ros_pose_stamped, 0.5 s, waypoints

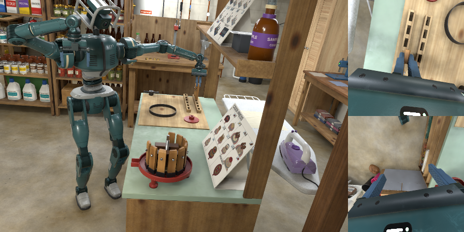R 372 -239 409, 0 0 -100, 26 97 0, 110. L 251 709 156, 38 -23 -90, -53 -85 -1, 11. Base. Camera 1801 -654 798, -73 55 -41, 56 82 9
right_pose: {position: {x: 0.3724, y: -0.2386, z: 0.4086}, orientation: {x: -0.130, y: -0.991, z: 0.002, w: 0.001}}
right_gripper: {position: 0.1100}
left_pose: {position: {x: 0.2511, y: 0.7090, z: 0.1556}, orientation: {x: 0.936, y: -0.270, z: 0.218, w: 0.060}}
left_gripper: {position: 0.0111}
base: {forward: 0.0000, left: 0.0000, turn_left: 0.000}

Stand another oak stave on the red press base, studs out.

right_pose: {position: {x: 0.3723, y: -0.2388, z: 0.4086}, orientation: {x: -0.130, y: -0.991, z: 0.002, w: 0.001}}
left_pose: {position: {x: 0.2977, y: 0.6336, z: 0.2265}, orientation: {x: 0.932, y: -0.283, z: 0.217, w: 0.066}}
left_gripper: {position: 0.0001}
base: {forward: 0.0001, left: -0.0001, turn_left: 0.000}
